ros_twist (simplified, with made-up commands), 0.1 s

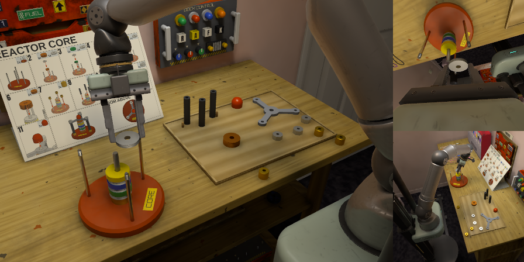R 379 391 1043, -46 11 -88, -23 -97 0, 46. Base. Camera -211 582 1479, 70 -42 -58, -51 -86 1

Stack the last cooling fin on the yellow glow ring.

twist: {linear: {x: 0.004, y: 0.056, z: -0.045}, angular: {x: 0.00, y: 0.00, z: 0.00}}
gripper: {position: 0.033}
cmd_vel: {linear: {x: 0.000, y: 0.000}, angular: {z: 0.00}}
